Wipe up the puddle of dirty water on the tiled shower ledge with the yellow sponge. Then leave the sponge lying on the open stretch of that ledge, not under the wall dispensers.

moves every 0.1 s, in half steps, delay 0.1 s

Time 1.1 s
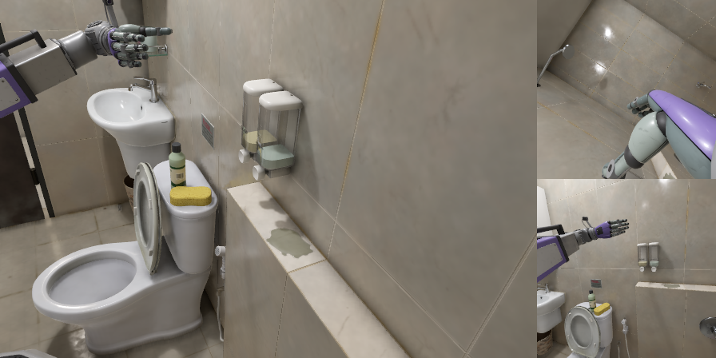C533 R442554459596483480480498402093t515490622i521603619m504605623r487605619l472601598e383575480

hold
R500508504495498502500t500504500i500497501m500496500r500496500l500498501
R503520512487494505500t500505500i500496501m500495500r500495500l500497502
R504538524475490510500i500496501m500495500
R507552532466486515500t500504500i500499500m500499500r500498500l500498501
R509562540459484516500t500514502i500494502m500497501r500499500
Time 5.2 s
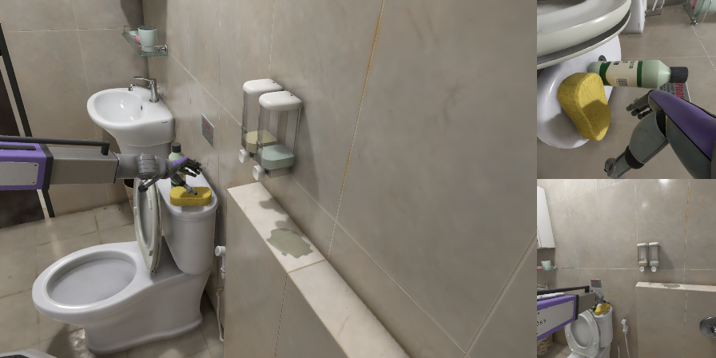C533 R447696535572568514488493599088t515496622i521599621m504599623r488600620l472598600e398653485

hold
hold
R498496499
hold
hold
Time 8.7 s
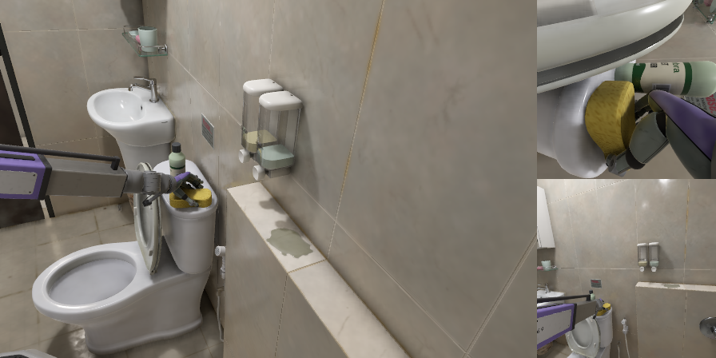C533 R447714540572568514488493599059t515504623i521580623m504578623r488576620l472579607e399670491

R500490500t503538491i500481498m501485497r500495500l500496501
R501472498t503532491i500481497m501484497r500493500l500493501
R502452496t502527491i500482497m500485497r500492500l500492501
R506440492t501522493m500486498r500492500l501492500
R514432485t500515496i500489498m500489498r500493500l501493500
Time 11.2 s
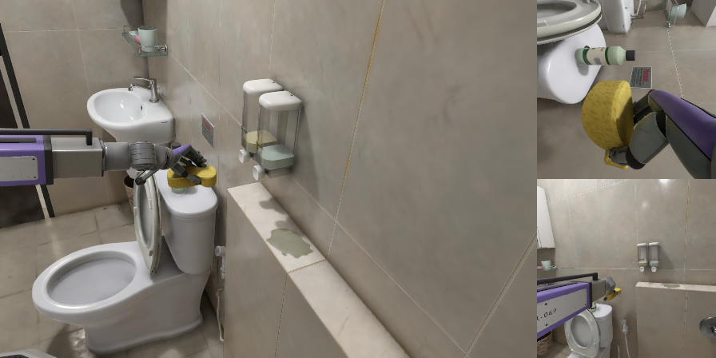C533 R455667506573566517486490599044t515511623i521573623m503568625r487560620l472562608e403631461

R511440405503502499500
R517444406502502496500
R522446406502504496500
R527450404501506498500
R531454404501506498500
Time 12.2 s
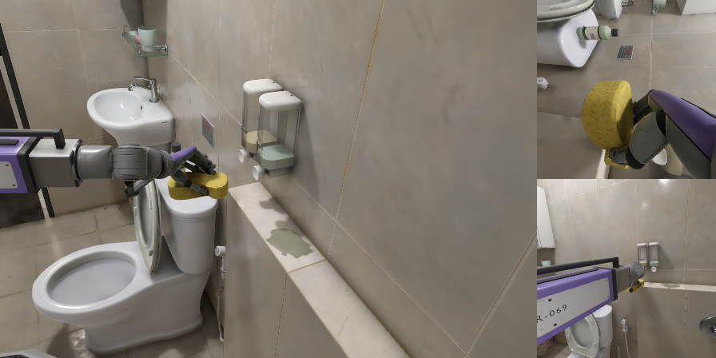C533 R469643457577563512495488599044t515511623i521573623m503568625r487560620l472562608e409612422

R560480409500514500500
R564482411500516500500
R565486414498516499500
R568490415498516499500
R567492417500516500500
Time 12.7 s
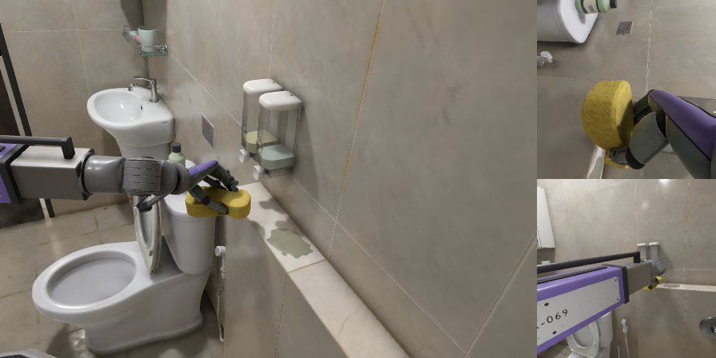C533 R485638434577563502507488599044t515511623i521573623m503568625r487560620l472562608e421608406

R569492418499516502500
R571494419499516502500
R573496420497516501500
R575498419499518502500
R574496421499518502500
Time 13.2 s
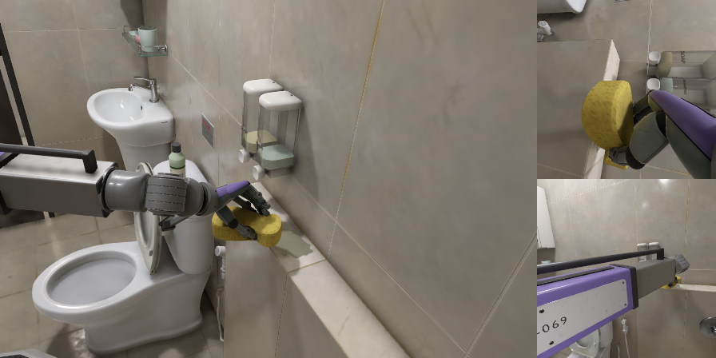C533 R504638412576565491521489597044t515511623i521573623m503568625r487560620l472562608e436606393

R574496421498516504500
R574496422496516503500
R573496424496516503500
R566494434496514503500
R554492444498512504500
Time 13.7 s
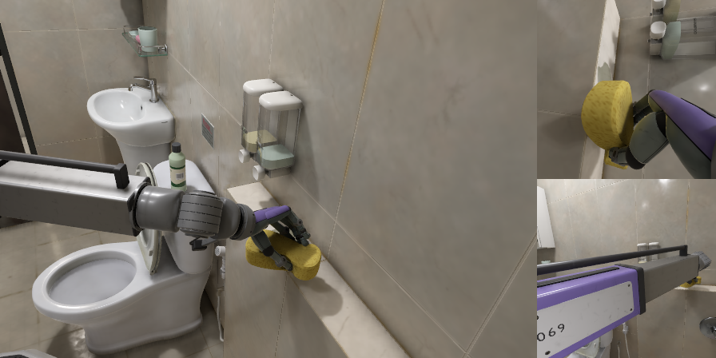C533 R523637391572567480534491593044t515511623i521573623m503568625r487560620l472562608e454605380

R539492461499508502500
R524492474497506501500
R511496487
hold
hold
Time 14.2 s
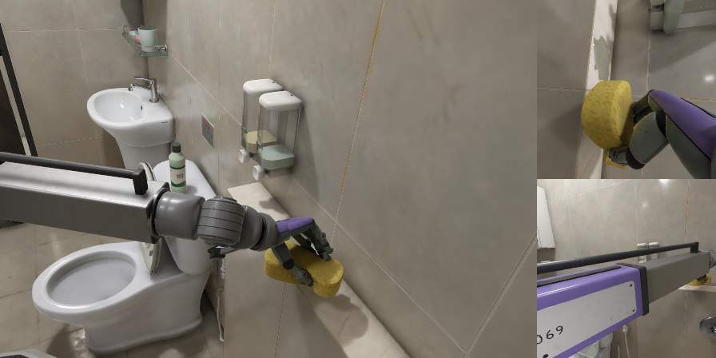C533 R531637383569568475539493592044t515511623i521573623m503568625r487560620l472562608e463603374

hold
hold
hold
R498498504
hold
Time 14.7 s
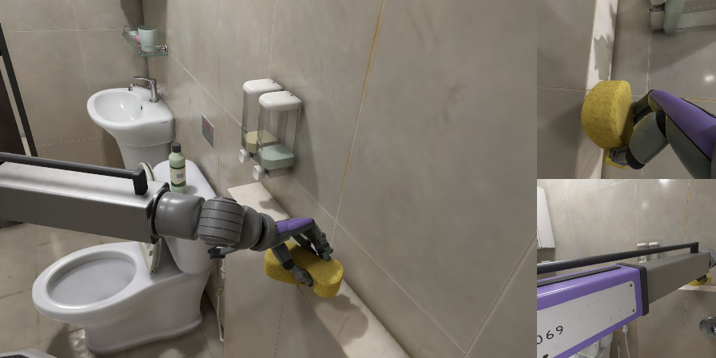C533 R531637383569568475539493592044t515511623i521573623m503568625r487560620l472562608e463603374

hold
hold
R505514507502496501500
R514532513503494504500
R524548519502492505500
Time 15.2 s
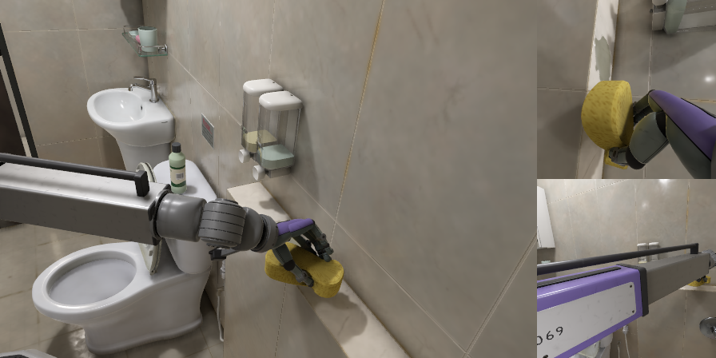C533 R532639384569568477538493592044t515511623i521573623m503568625r487560620l472562608e464604374

R525554521502490505500
R522552524502490505500
R512538526501494503500
R497522534502492501500
R483510543502488501500
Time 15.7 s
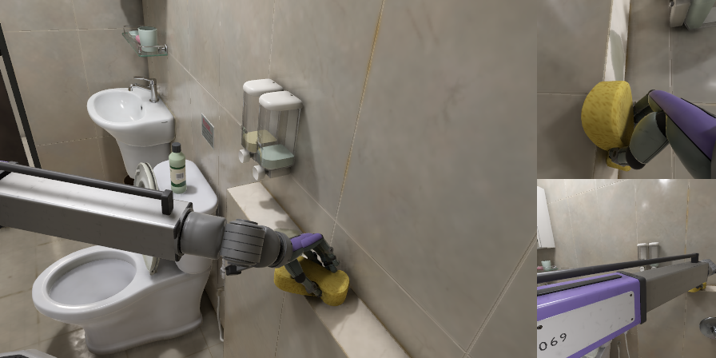C533 R537651390568571482532493594044t514511623i520573623m503567625r487560620l472562608e472613376

R476504549500484500500
R475502550500482500500
R474502548500482500500
R474502548499482502500
R473502547499482502500
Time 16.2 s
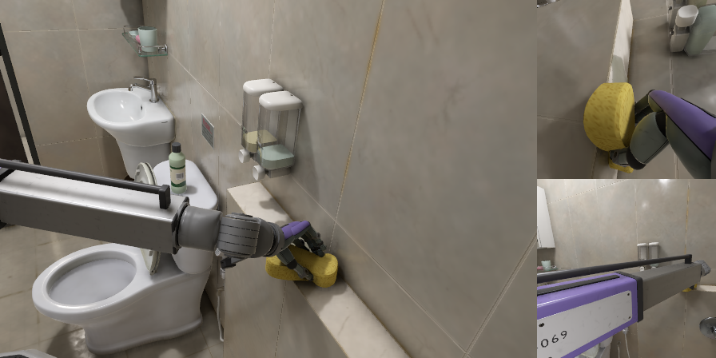C533 R532651401570571492519493598044t513511623i520572623m503568625r487560620l472562608e470615381

R472500549502480501500
R473500547502480501500
R473502547500478500500
R471502546500478500500
R471502546502478501500
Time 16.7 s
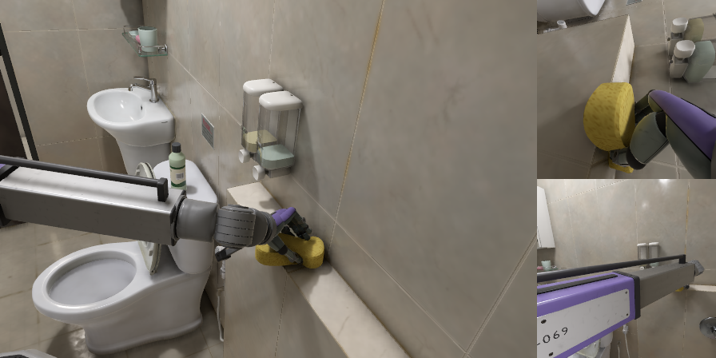C533 R525651413570571504501493600044t513511623i520572623m503568625r487560620l472562608e468614386

R471500546501476503500
R473500547499474502500
R473500547500472500500
R473502547500468500500
R472502544502466501500
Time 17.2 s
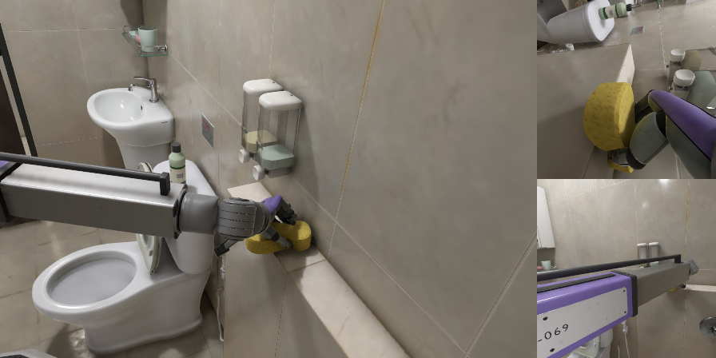C533 R519651425568571519480493598044t514511623i520572623m503568625r487560620l472562608e468614390

R474502543501466503500
R480500541499470502500
R487500536500474500500
R492502525500480500500
R497502514502488501500
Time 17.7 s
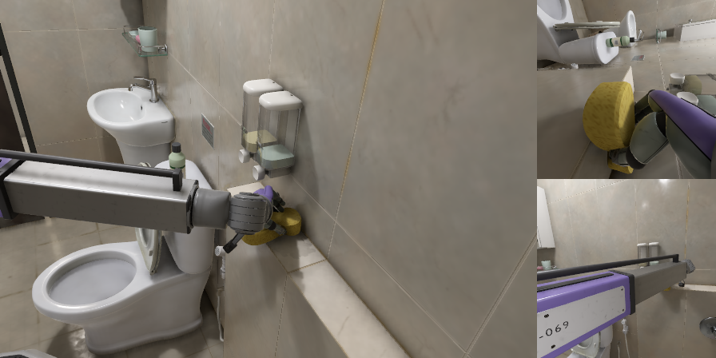C533 R514651434561571536456493589044t514511623i520572623m503567625r487560620l472562608e472614394

R504500502501498503500
R510502489499510502500
R517502475500520500500
R522502464500528500500
R526502457500532500500
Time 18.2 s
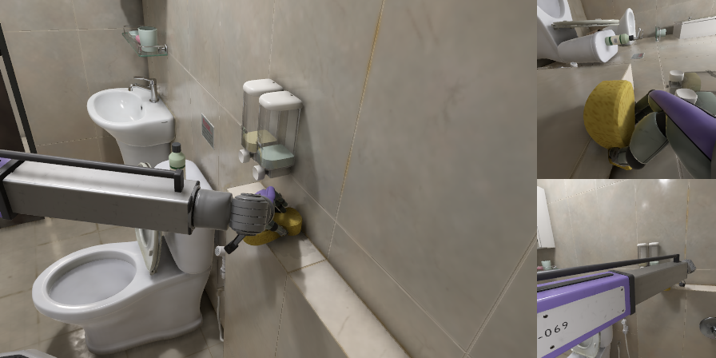C533 R516651432562571532461492592044t515511623i520573623m503568625r487560620l472562608e473614394

R526502457500534500500
R526502457500532500500
R528502456498530499500
R529502454498528499500
R527502453498526499500
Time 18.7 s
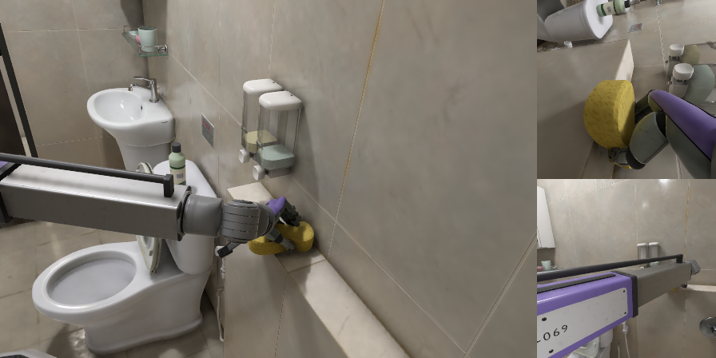C533 R522651421568571515486492599044t515511623i520573623m503568625r487560620l472562608e470614389

R526502455500524500500
R526502455500524500500
R526502455498524499500
R526502455498526499500
R527502453498528499500
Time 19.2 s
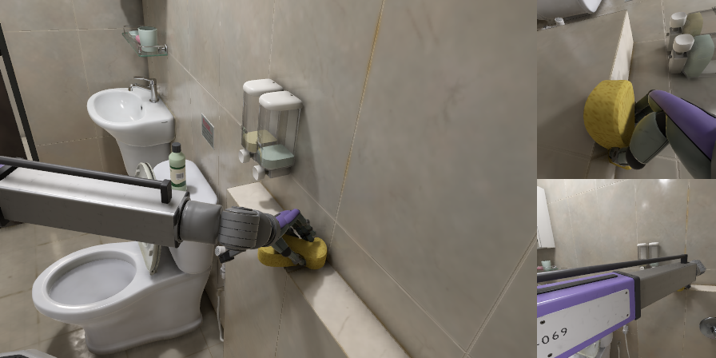C533 R529651409570571501507492599044t515511623i520573623m503568625r487560620l472562608e470614385

R527502453498532499500
R526500452499536497500
R524500456499538497500
R523500458497540496500
R520498463497540496500
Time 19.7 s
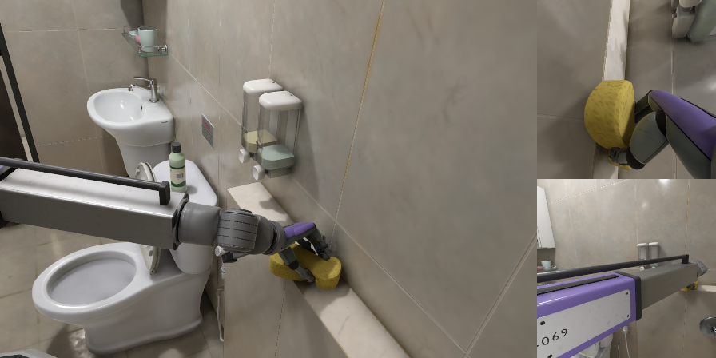C533 R535651398568571480535492593044t515511623i520573623m503568625r487560620l472562608e469615383

R518498469497542496500
R515498474496542498500
R513500482496540498500
R512500486499540497500
R510500485499540497500
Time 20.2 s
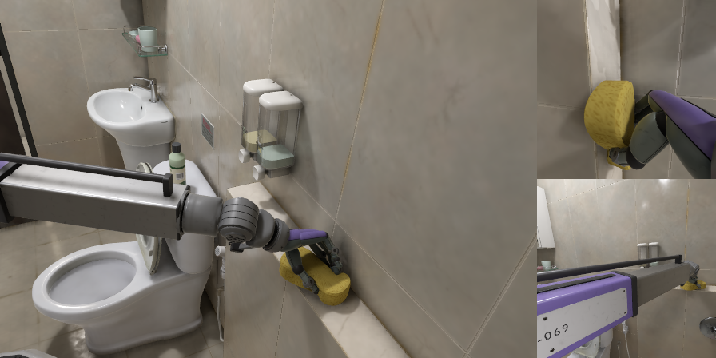C533 R539651390558569457565493576044t515511623i520573623m503568625r487560620l472562608e469615390

R512498486498538499500
R511498487498534499500
R508498488498530499500
R504498491498522499500
R503498495498514499500
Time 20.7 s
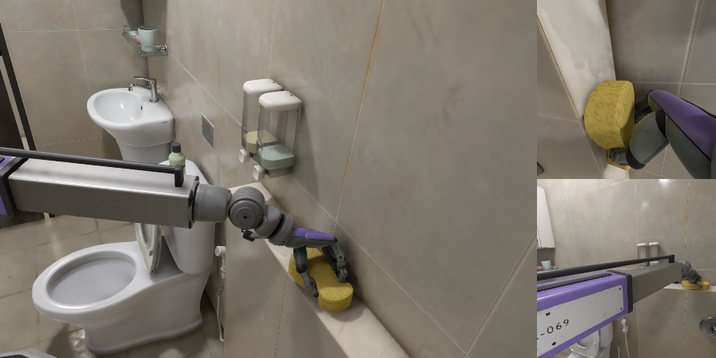C533 R542651387543569442584493554044t515511623i520573623m503568625r487560620l472562608e472615399

hold
hold
hold
R497500496t500506499i501498500m501497499r500503501l499503500
Rt500495501i501511500m500513501r500519503l498518499
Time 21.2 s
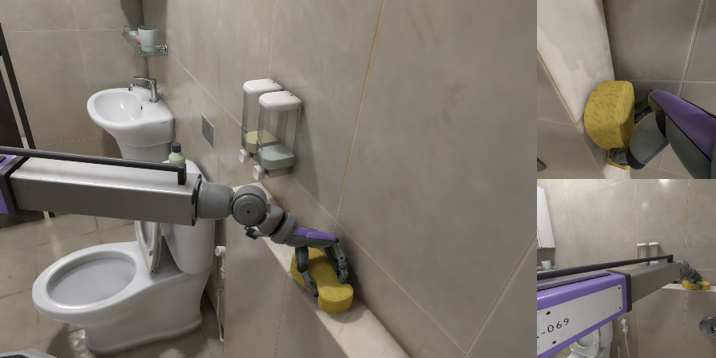C533 R542651386541568440586493551044t515511623i520573623m503568625r487561620l472562608e473615401

Rt500483500i501525497m500529500r500531503l498530495
R496500498t501484499i500526495m500532497r501534500l499533492
R498498499t501484497i500522494m500530495r501529496l501519494
Rt500491498i500509497m500527494r500518496l501512494
R503494508t500496499i500507498m500522494r500508498
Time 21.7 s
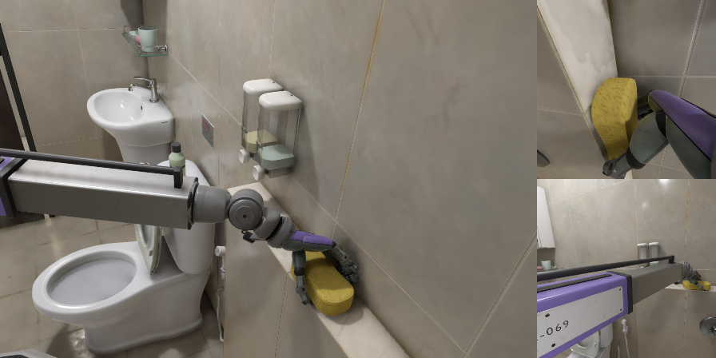C533 R540651384541568440586493551090t515491622i522600620m504594625r488600621l471597601e472616399

R505492513i499506498m500521493r499505498
Rt500501500m500520493r499506498
Ri499505498m500520493
R506492514i500505498m500520493r499507497
R505490513i500505498
